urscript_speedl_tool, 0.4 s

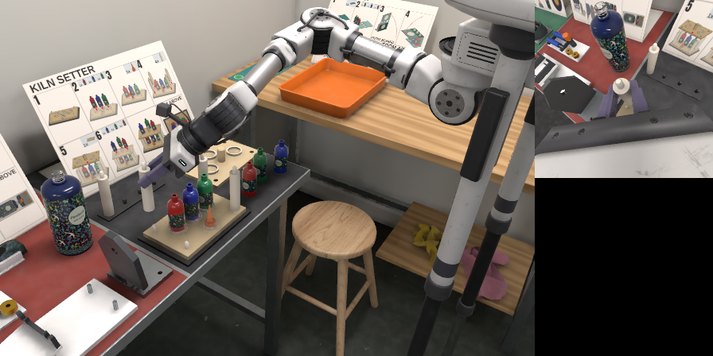R -241 604 872, -76 64 -10, -14 0 99, 23. Camera 1564, 1 57 82, 100 -3 0

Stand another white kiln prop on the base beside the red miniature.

speedl(in_tool([-0.051, -0.022, 0.027, -0.01, -0.01, 0.03]), a=5)
rq_move(255)
